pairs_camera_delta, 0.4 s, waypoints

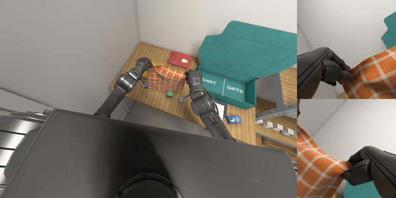R 204 -122 535, 0 -32 95, 0 -95 -32, 0, tips 13 39 102, 17 48 105, 3 45 104, -11 42 102, -24 43 91. L 13 -192 570, 45 -20 87, -22 92 32, 0, tips 13 -34 106, 18 -41 105, 7 -40 107, -10 -38 102, -23 -40 92. Base. Camera 1538, 0 -41 -91

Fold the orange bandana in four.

R: position x=+0 y=+0 z=+1 rotation rx=-0.5 ry=+0.2 rz=+0.3 thumb thumb_x=+2 thumb_y=+13 thumb_z=-6 index index_x=-1 index_y=-12 index_z=-5 middle middle_x=+0 middle_y=-4 middle_z=-2 little little_x=+0 little_y=+0 little_z=+0 | L: position x=-1 y=-1 z=+0 rotation rx=+0.1 ry=+0.0 rz=+0.0 thumb thumb_x=+3 thumb_y=-27 thumb_z=-11 index index_x=-1 index_y=+13 index_z=-6 middle middle_x=-2 middle_y=+8 middle_z=-4 ring ring_x=+0 ring_y=+0 ring_z=+0 little little_x=+0 little_y=+0 little_z=+0 | base forward=+0 left=+0 turn_left=+0.0
